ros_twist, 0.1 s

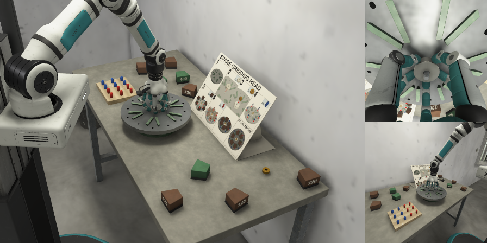R 372 461 90, 0 0 -100, 0 100 0, 46, tips 0 -31 147, 30 -10 147, 19 25 147, -18 25 147, -28 -9 146. Base. Camera 543 -1016 1082, -3 81 -58, 100 5 2

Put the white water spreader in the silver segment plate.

twist: {linear: {x: 0.000, y: 0.000, z: 0.000}, angular: {x: 0.00, y: 0.00, z: 0.00}}
gripper: {position: 0.047}
thumb: {thumb_x: 0.000, thumb_y: -0.099, thumb_z: 0.031}
index: {index_x: 0.118, index_y: -0.043, index_z: 0.046}
middle: {middle_x: 0.094, middle_y: 0.093, middle_z: 0.041}
ring: {ring_x: -0.084, ring_y: 0.101, ring_z: 0.045}
little: {little_x: -0.110, little_y: -0.037, little_z: 0.041}
cmd_vel: {linear: {x: 0.000, y: 0.000}, angular: {z: 0.00}}
